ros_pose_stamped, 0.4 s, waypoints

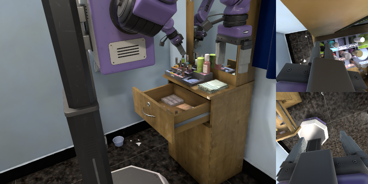R 366 -214 919, 0 0 -100, 0 -100 0, 94. L 569 454 778, 46 -10 -88, -20 -98 0, 14. Base. Camera -116 -764 1159, 26 87 -41, 94 -33 -9
right_pose: {position: {x: 0.3657, y: -0.2139, z: 0.9191}, orientation: {x: -1.000, y: 0.000, z: 0.000, w: 0.000}}
right_gripper: {position: 0.0940}
left_pose: {position: {x: 0.5689, y: 0.4536, z: 0.7780}, orientation: {x: 0.965, y: -0.099, z: 0.240, w: 0.025}}
left_gripper: {position: 0.0136}
base: {forward: 0.0000, left: 0.0000, turn_left: 0.000}

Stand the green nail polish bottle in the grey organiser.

right_pose: {position: {x: 0.3656, y: -0.2140, z: 0.9191}, orientation: {x: -1.000, y: 0.000, z: 0.000, w: 0.000}}
left_pose: {position: {x: 0.5683, y: 0.4530, z: 0.7668}, orientation: {x: 0.965, y: -0.099, z: 0.240, w: 0.026}}
left_gripper: {position: 0.0003}
base: {forward: -0.0001, left: 0.0000, turn_left: 0.000}
